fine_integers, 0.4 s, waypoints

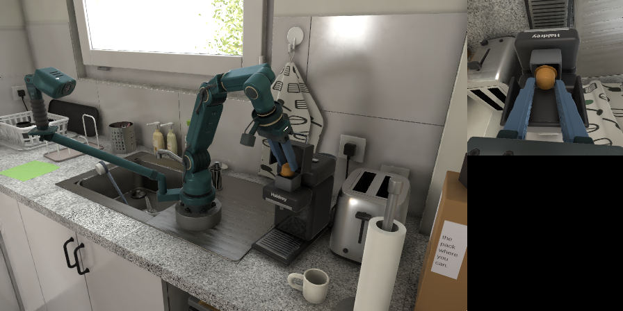R 202 212 258, -22 43 -88, -89 -46 0, 30. Camera 908 -76 569, -91 19 -36, 21 98 0
20196,21152,25825,-24073,14583,6206,2973

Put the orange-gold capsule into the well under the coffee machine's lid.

19846,21560,24011,-24235,14293,6271,2643
